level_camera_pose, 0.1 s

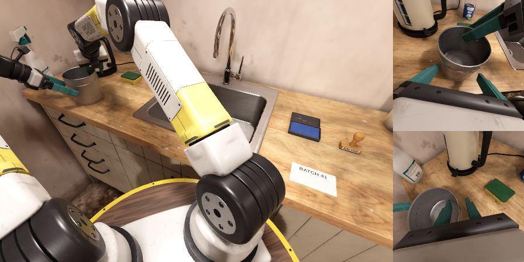R -460 381 813, -36 78 52, 82 0 57, 39. L -553 416 722, 46 71 53, 75 0 -66, 110. Camera 1408, 0 68 74, 100 0 0
R385595453464578552582500557039 L362604430546571553575500434110

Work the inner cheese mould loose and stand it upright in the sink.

R385595453464578552582500557000 L364604432
